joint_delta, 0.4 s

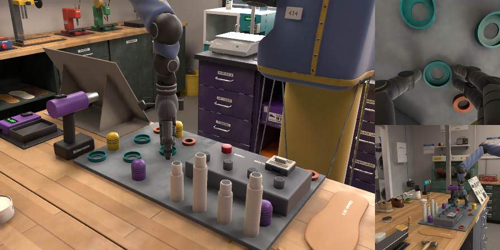R joints 107 36 -126 114 -61 2 -56, 680 -204 914, 0 0 -100, -76 -65 0, 60, tips 0 -42 177, 15 40 178, -15 41 178. Torso joints 756. Base. Camera 1459 473 1428, -73 -56 -39, -61 79 0

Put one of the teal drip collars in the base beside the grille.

R499500500499500501499488t500507500i500494500m500494500 B500500500
